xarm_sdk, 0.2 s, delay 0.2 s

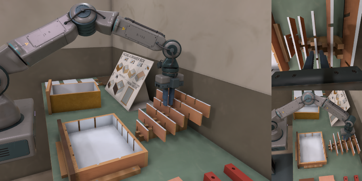R 686 -123 982, 0 0 -100, 100 0 0, 16. Base. Camera 221 -760 1297, 42 85 -32, 90 -44 1
arm.set_servo_cartesian([685.9, -123.2, 981.7, 180.0, 0.0, 90.1])
arm.set_gripper_position(124)
base.move(0.0, 0.0, 0.0)

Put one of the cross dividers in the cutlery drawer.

arm.set_servo_cartesian([685.6, -121.5, 961.1, 179.9, 0.1, 90.2])
